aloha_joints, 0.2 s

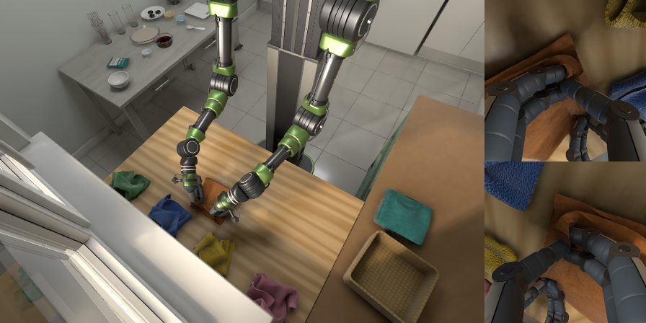R joints -10 7 80 42 -34 142, 614 -47 840, 25 32 -91, -83 -41 -37, 0, tips 0 -4 143, 12 7 146, -12 3 145. L joints -8 7 81 44 -36 138, 612 58 839, 25 -32 -91, 82 -43 37, 0, tips 0 4 142, 12 -9 145, -12 -4 144. Torso joints 698. Base. Camera 820 407 1833, -40 -35 -85, -57 82 -7
[-0.145, 0.115, 1.409, 0.776, -0.630, 2.415, 0.00, 0.000, 0.004, 0.142, 0.012, -0.009, 0.145, -0.012, -0.004, 0.144, -0.174, 0.122, 1.401, 0.732, -0.598, 2.475, 0.00, 0.000, -0.004, 0.143, 0.012, 0.007, 0.146, -0.012, 0.003, 0.145, 0.698, 0.000, 0.000, 0.000]

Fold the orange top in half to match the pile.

[-0.146, 0.120, 1.403, 0.774, -0.628, 2.417, 0.00, 0.000, 0.004, 0.143, 0.012, -0.006, 0.145, -0.012, -0.005, 0.145, -0.175, 0.124, 1.399, 0.730, -0.598, 2.478, 0.00, 0.000, -0.003, 0.143, 0.012, 0.003, 0.144, -0.012, 0.003, 0.144, 0.698, 0.000, 0.000, 0.000]
